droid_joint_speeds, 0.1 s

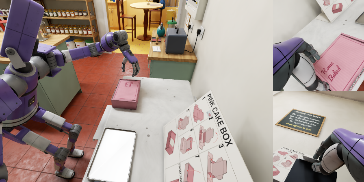R joints 37 35 26 85 -30 48 83, 560 -424 77, 90 42 -13, 14 0 99, 10, tips 15 33 124, 21 56 126, 4 60 125, -13 56 122. L joints 117 50 -53 85 87 -87 11, 596 230 137, -15 -14 -98, -90 42 8, 63, tips 15 -8 124, 21 -86 125, 4 -86 126, -12 -87 122. Torso joints 291. Base. Camera 751 -503 593, -11 77 -63, 99 14 0

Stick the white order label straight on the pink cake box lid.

[-0.01, 0.03, 0.00, 0.06, 0.00, -0.06, 0.04, 0.98, 0.000, 0.014, 0.000, 0.000, -0.015, 0.001, 0.000, -0.012, 0.000, 0.000, 0.000, 0.000, 0.08, -0.12, 0.07, -0.61, 0.18, -0.14, -0.68, 0.35, 0.000, 0.000, 0.000, 0.000, 0.000, 0.000, 0.000, 0.000, 0.000, 0.000, 0.000, 0.000, 0.000, 0.000, 0.000, 0.00]
